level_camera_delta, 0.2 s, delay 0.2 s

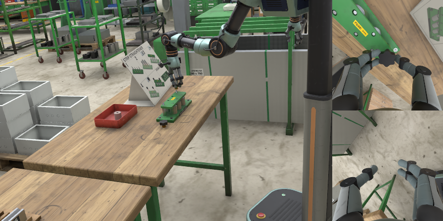R 734 571 2394, 5 94 34, 52 27 -81, 45, tips 0 -31 145, 12 31 146, -12 30 147. L -17 604 1889, 1 100 -1, -44 1 90, 30, tips 0 23 145, 12 -23 146, -12 -24 146. Base. Camera 722, -4 37 93, 99 11 0

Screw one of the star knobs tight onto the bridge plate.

R500499499500500500501t500499500i500500500m500500500 L500502500500500501486t500488496i500510497m500511497 B500500500
